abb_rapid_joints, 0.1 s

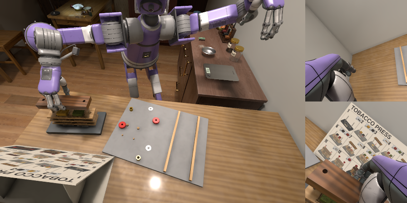R joints 143 106 -87 129 75 -82 40, 388 -433 990, 1 -1 -100, 95 -31 1, 50, tips 15 13 124, 24 78 126, 6 79 125, -10 43 56. L joints 161 66 -71 106 96 -109 40, 419 300 1215, 0 0 -100, -100 0 0, 96, tips 15 12 123, 21 -106 124, 4 -106 125, -13 -107 122. Torso joints 331. Base. Camera 837 -228 1438, -61 22 -76, 29 96 4
T_ROB_R: MoveAbsJ [143.2,106.0,-87.1,129.3,75.1,-82.1,39.8], vmax, fine, tool0;
T_ROB_R: g_MoveTo 50.2;
T_ROB_R: Set_thumb [15.0,13.2,124.3];
T_ROB_R: Set_index [23.9,78.4,125.5];
T_ROB_R: Set_middle [5.9,78.5,125.4];
T_ROB_R: Set_ring [-9.9,42.7,55.5];
T_ROB_L: MoveAbsJ [161.3,66.5,-70.9,105.6,96.2,-109.5,40.3], vmax, fine, tool0;
T_ROB_L: g_MoveTo 96.0;
T_ROB_L: Set_thumb [15.1,12.0,123.1];
T_ROB_L: Set_index [21.1,-105.7,124.2];
T_ROB_L: Set_middle [4.0,-106.2,125.3];
T_ROB_L: Set_ring [-12.5,-106.9,121.5];
Set_torso [330.7];
Set_base [0.0,0.0,0.0];

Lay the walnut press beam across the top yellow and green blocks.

T_ROB_R: MoveAbsJ [142.5,106.6,-87.9,129.7,74.3,-80.8,40.1], vmax, fine, tool0;
T_ROB_R: g_MoveTo 35.6;
T_ROB_R: Set_thumb [16.4,40.1,118.6];
T_ROB_R: Set_index [22.8,64.5,123.5];
T_ROB_R: Set_middle [5.5,64.8,122.1];
T_ROB_R: Set_ring [-9.9,42.4,55.7];
Set_base [-0.2,-0.1,0.0];
